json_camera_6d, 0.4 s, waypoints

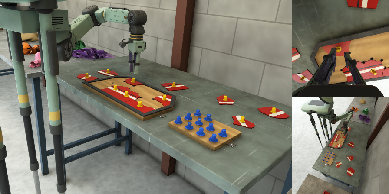R -55 -137 1286, -6 93 37, 47 36 -81, 23. Base. Camera 446, 6 -93 -37
{"arm": {"position": [-0.055, -0.137, 1.286], "rotation": [0.880, -0.126, 0.457, 0.471, 0.357, -0.807], "gripper": 0.023}, "base": [0.000, 0.000, 0.000]}

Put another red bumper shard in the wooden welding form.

{"arm": {"position": [-0.055, -0.137, 1.285], "rotation": [0.880, -0.126, 0.457, 0.470, 0.358, -0.807], "gripper": 0.023}, "base": [-0.003, -0.034, -0.016]}
